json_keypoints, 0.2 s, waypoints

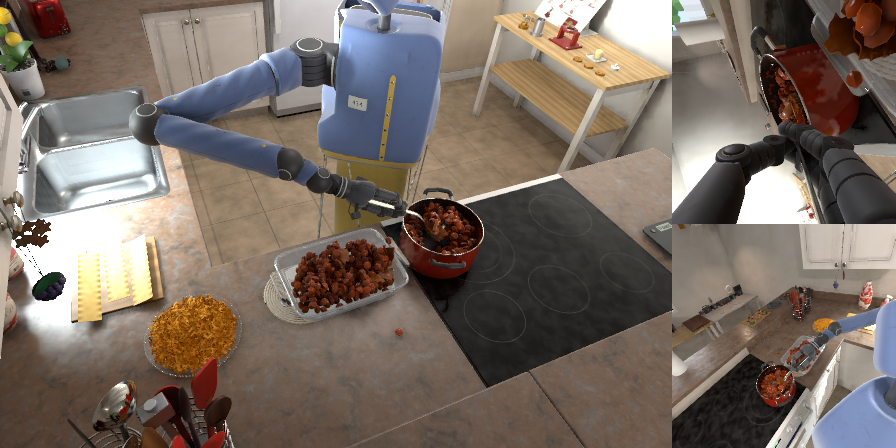R 495 146 164, -21 91 -37, -32 -42 -85, 0, tips 0 4 172, 15 2 177, -15 5 178. Base. Camera 1519 128 1093, -69 -12 -71, -21 98 4
{"arm": {"points": [519.5, 37.3, 208.2, 497.9, 150.2, 172.1, 491.6, 141.8, 155.2], "thumb": [0.0, 4.0, 172.4], "index": [15.2, 1.6, 177.0], "middle": [-15.2, 4.7, 177.6]}, "base": [0.0, 0.0, 0.000]}

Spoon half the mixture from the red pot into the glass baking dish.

{"arm": {"points": [544.2, 17.7, 181.5, 516.2, 133.9, 166.7, 509.2, 128.2, 148.9], "thumb": [0.0, 19.2, 162.7], "index": [15.2, -16.2, 167.8], "middle": [-15.2, -12.6, 168.1]}}
